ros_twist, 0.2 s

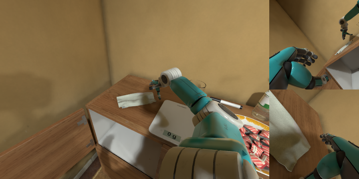R 249 -546 848, 7 -8 -99, 72 -69 11, 63, tips 10 -25 70, 14 88 70, 2 87 71, -9 88 69, -20 82 56. L 290 -9 860, 8 -82 -56, -26 52 -81, 34, tips 10 -9 82, 14 -53 83, 2 -53 83, -8 -54 80, -18 -55 72. Head -60 33. Camera 97 -79 1179, 42 -73 -55, -87 -50 0

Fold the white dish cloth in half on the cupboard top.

right_twist: {linear: {x: -0.002, y: 0.000, z: 0.000}, angular: {x: 0.00, y: 0.00, z: -0.02}}
right_gripper: {position: 0.063}
right_thumb: {thumb_x: 0.002, thumb_y: 0.014, thumb_z: 0.013}
right_index: {index_x: 0.000, index_y: -0.013, index_z: 0.008}
right_middle: {middle_x: 0.000, middle_y: -0.014, middle_z: 0.009}
right_ring: {ring_x: 0.000, ring_y: -0.015, ring_z: 0.011}
right_little: {little_x: 0.000, little_y: -0.006, little_z: 0.003}
left_twist: {linear: {x: 0.000, y: 0.000, z: 0.000}, angular: {x: 0.00, y: 0.00, z: 0.00}}
left_gripper: {position: 0.035}
left_thumb: {thumb_x: 0.000, thumb_y: 0.000, thumb_z: 0.000}
left_index: {index_x: 0.000, index_y: 0.000, index_z: 0.000}
left_middle: {middle_x: 0.000, middle_y: 0.000, middle_z: 0.000}
left_ring: {ring_x: 0.000, ring_y: 0.000, ring_z: 0.000}
left_little: {little_x: 0.000, little_y: 0.000, little_z: 0.000}
head: {pan: 0.00, tilt: 0.00}
